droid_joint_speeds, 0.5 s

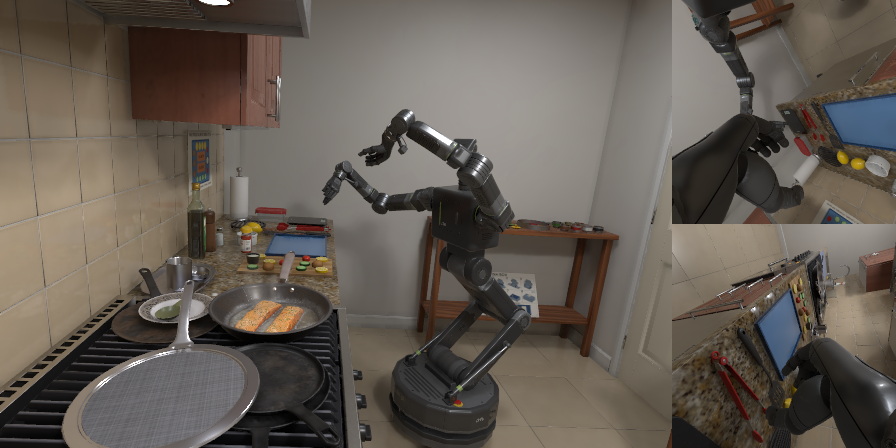R joints 48 68 -2 86 94 -89 -79, 495 -493 1064, 55 -16 -82, 29 96 0, 29, tips 15 16 124, 15 77 126, 6 44 75, -10 40 66, -22 39 60. L joints 134 21 -93 57 -32 78 43, 542 -2 1324, 67 -62 -41, 73 46 50, 54, tips 15 -12 124, 21 -81 126, 4 -82 125, -13 -82 122, -28 -84 109. Torso joints 243. Base. Camera 1304 1426 1417, -41 -89 -22, -91 40 6

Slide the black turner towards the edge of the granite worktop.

[-0.31, -0.21, -0.09, 0.36, -0.27, 0.37, 0.26, 0.64, 0.001, -0.008, 0.000, 0.000, 0.008, 0.000, 0.000, 0.000, 0.000, 0.000, 0.000, 0.000, 0.000, 0.000, 0.000, 0.00, 0.00, 0.00, 0.00, 0.00, 0.00, 0.00, 0.43, 0.000, 0.000, 0.000, 0.000, 0.000, 0.000, 0.000, 0.000, 0.000, 0.000, 0.000, 0.000, 0.000, 0.000, 0.000, 0.000, 0.000, 0.000, 0.000]
